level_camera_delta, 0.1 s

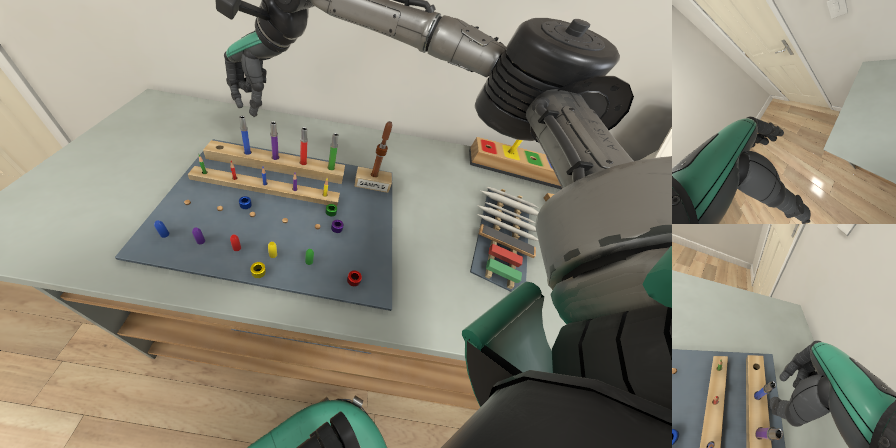R -148 265 516, -7 99 -12, -77 2 63, 14, tips 15 26 124, 15 67 126, 7 43 74, -10 40 66, -22 39 60. L -452 -80 96, 0 100 0, 76 0 -65, 96, tips 15 12 123, 21 -106 124, 4 -106 125, -13 -107 122, -28 -104 102. Base. Head -32 39. Camera 1209, 9 76 65, 99 -12 0

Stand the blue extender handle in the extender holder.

R495501499500498501501t500500500i500500500m500500499r500500500l500500500 L501500500 B500500500 E500500
